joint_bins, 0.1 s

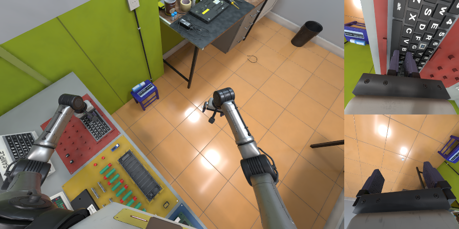R joints 37 14 -42 73 33 -95 33, 565 -139 58, 0 0 -100, 0 100 0, 94. L joints -5 46 4 86 47 -85 54, 368 560 26, 0 0 -100, -86 52 0, 15. Torso joints 452. Camera 214 14 773, 35 9 -93, 26 -97 0

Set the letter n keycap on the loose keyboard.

128 128 128 128 128 128 128 255 128 128 128 127 128 128 128 68 128
